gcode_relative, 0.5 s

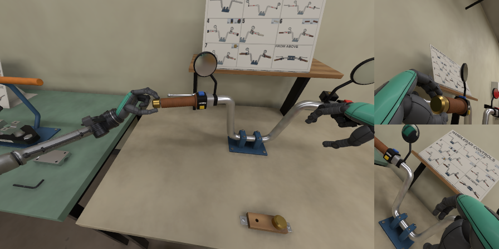R 423 -339 265, 43 17 -89, 83 32 46, 54, tips 15 12 124, 23 81 125, 6 81 125, -10 41 66, -22 40 59. L 554 143 256, 4 -99 -12, -69 6 -72, 31, tips 15 -23 125, 24 -69 125, 7 -69 125, -10 -40 66, -21 -39 60. Base. Head 3 34. Camera 142 5 525, 75 4 -66, 5 -100 -1

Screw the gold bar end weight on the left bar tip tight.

T1 G91 G1 X0.0 Y0.0 Z0.0 A0.0 B0.0 C0.0 S53.1
T2 G91 G1 X-1.1 Y-0.2 Z0.8 A13.7 B-57.6 C-7.4 S12.0
T2 M100 (thumb) 2.7 -27.2 -8.0
T2 M100 (index) -0.9 11.2 -2.3
T2 M100 (middle) -1.1 12.8 -4.2
T2 M100 (ring) 0.1 0.1 -5.0
T2 M100 (little) 0.5 -0.5 -4.8
